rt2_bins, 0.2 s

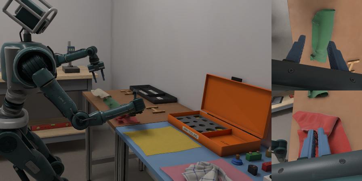R 532 -112 60, 2 91 -42, 100 -2 -1, 7. L 492 311 163, 26 -1 -96, 95 -18 26, 46. Base. Camera 0 -1504 526, 38 90 -23, 92 -38 3

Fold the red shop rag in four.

0 128 118 118 137 127 128 245 128 128 128 128 128 128 149 128 128 128
